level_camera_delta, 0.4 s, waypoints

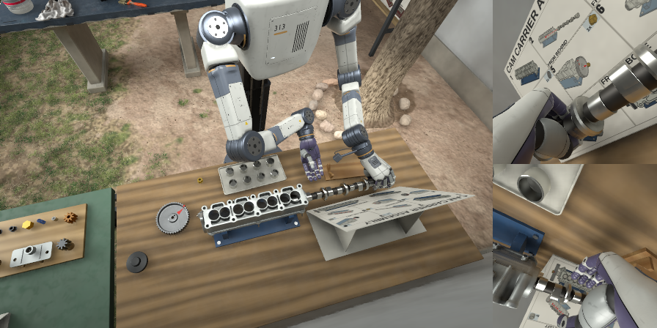R 261 839 433, 13 -14 -98, 20 97 -11, 58, tips 15 10 124, 21 83 125, 4 83 125, -13 84 122, -28 86 109. L 513 880 397, 38 89 -27, -39 42 82, 0, tips 16 -41 123, 21 -48 125, 5 -45 122, -12 -69 120, -27 -80 109. Base. Camera 950, 1 87 49, 100 -1 0

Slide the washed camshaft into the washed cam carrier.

R528512497479471555501t500500500i500501500m500500500r500500500 L497496500500499500500t504475489i498515493m500503498r500505499l499503500 B500500500
